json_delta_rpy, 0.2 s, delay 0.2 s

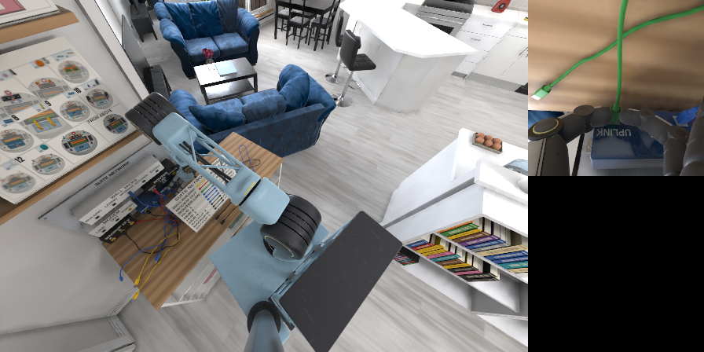R 818 141 880, 39 18 -90, -31 95 6, 9, tips 0 -18 157, 30 125 156, 0 14 159, -30 126 155. Base. Camera -8 158 1898, 41 -35 -84, -65 -76 0

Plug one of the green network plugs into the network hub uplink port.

{"arm": {"position": {"x": -3.9, "y": -0.8, "z": 0.0}, "rotation": {"roll": -0.2, "pitch": 0.0, "yaw": 0.2}, "grip": 0.05, "thumb": {"thumb_x": 0.0, "thumb_y": -10.3, "thumb_z": 4.6}, "index": {"index_x": 0.0, "index_y": -2.8, "index_z": 2.9}, "middle": {"middle_x": 0.0, "middle_y": 16.9, "middle_z": 6.2}, "ring": {"ring_x": 0.0, "ring_y": -1.2, "ring_z": 1.2}}}
